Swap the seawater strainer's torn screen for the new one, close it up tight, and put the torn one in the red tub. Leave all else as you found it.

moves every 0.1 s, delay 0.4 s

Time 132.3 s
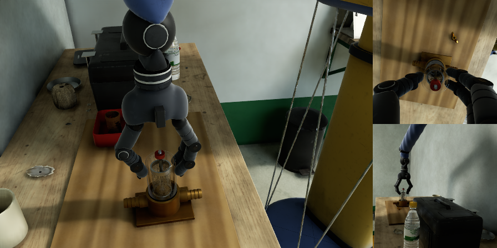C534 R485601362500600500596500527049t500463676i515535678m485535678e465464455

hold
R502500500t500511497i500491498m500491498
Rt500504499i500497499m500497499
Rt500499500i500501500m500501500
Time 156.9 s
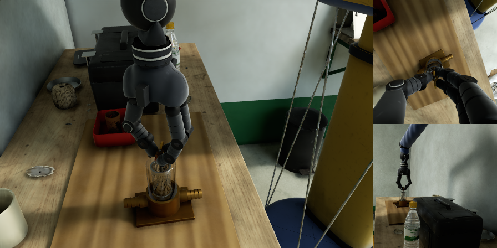C534 R486592363500600500590500456003t500484675i515506676m485512679e463467461

R501499500501526501500e501488493
R501499500500523500500
R500499500500516500500i500488494
hold
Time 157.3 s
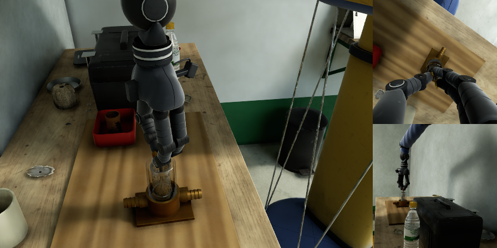C534 R486592363501600500554499416002t500484675i515503675m485514679e463467461

hold
Rt500527486i500490495m500469484
Rt500514495i500495498m500483494
Rt500499500i500501500m500500501
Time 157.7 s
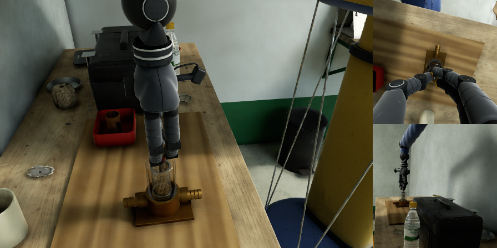C534 R486592363500600499527499404002t500484675i515503675m485514679e463465461

Rt500498500i500501500m500501500
Rt500497500i500503500m500502500
Rt500497500i500503500m500503499
Rt500491500i500516501m500510498
Rt500483500i500525501m500519497
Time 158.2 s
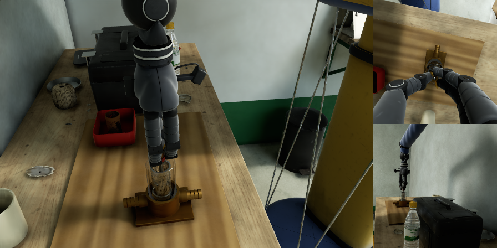C534 R486592363500600500525500403003t500483676i515503675m485515679e463465460

Rt500476501i500536501m500524498
Rt500472500i500534501m500525499
Rt500480500i500523501m500518500
Rt500491500m500510500
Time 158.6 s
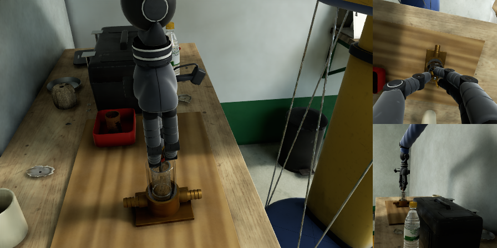C534 R486592363500600500524500403013t500478676i515509676m485520679e463465460

hold
hold
hold
hold
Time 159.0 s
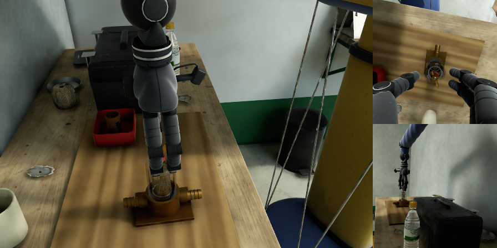C534 R486592363500600500524500403074t500450676i515546677m485547678e463465460

hold
R502495500
R502490500
R501480499e500487501
R501469499e501474501
R501458499e504459498
R502453500e504457502
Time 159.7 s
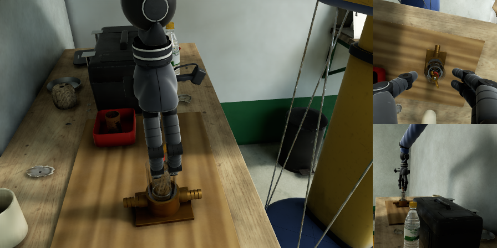C534 R486591363500600500524500403080t500448677i515550678m485550678e463465460

R502452499e504463503
R502457500e507461501
R501465499e508463499
R501477499e505478500
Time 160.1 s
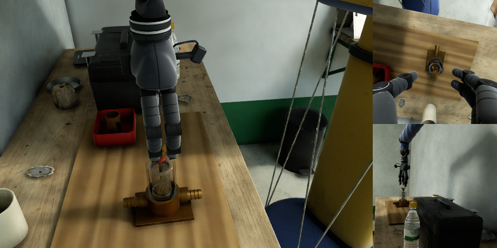C534 R486582363500600500524500403080t500448677i515550678m485550678e464454461

R501488499e502493499
hold
hold
hold
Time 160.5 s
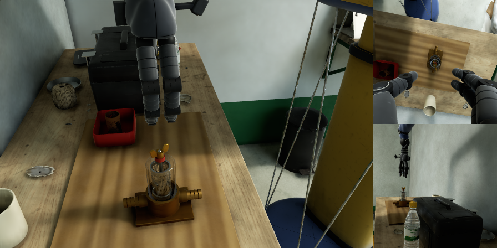C534 R486562363499600500524500403080t500448677i515550678m485550678e466436462

hold
hold
hold
hold
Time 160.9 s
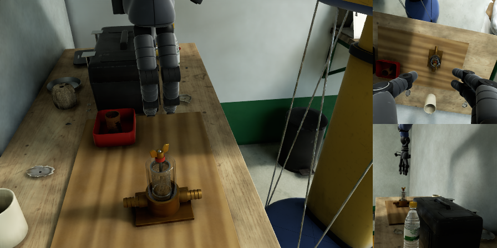C534 R486559363500600500524500403080t500448677i515550678m485550678e467434462

hold
hold
hold
hold
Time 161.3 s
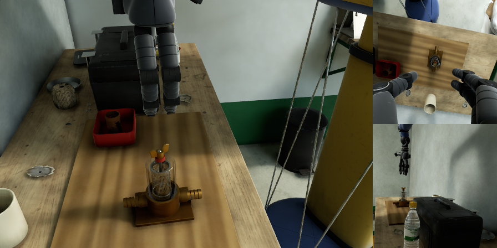C534 R486559363500600500524500403080t500448677i515550678m485550678e467434462

hold
hold
hold
hold
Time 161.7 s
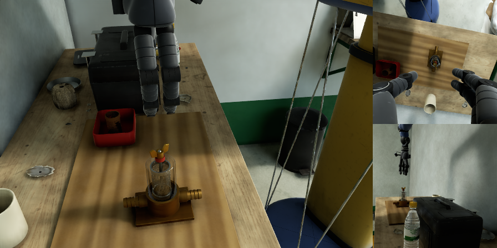C534 R486559363500600500524500403080t500448677i515550678m485550678e467434462

done
